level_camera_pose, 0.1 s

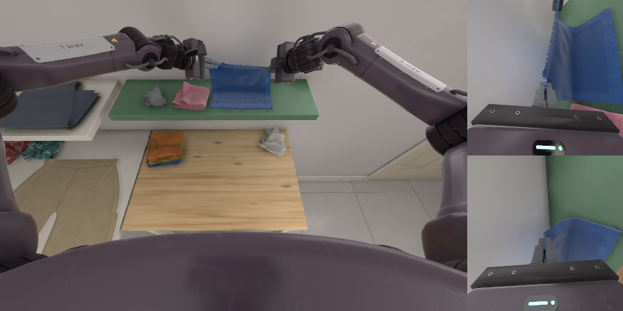R 142 372 606, -26 63 74, -1 76 -65, 3. L -74 365 622, 58 52 62, 0 76 -64, 3. Base. Head 0 58. Camera 837, 0 85 52, 100 0 0
R535593401474563574499576435003 L482591405558552562500576436003 B500500500 E500500

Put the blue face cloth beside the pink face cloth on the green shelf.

R536597405474563573500576434000 L481595409557553562500576435000
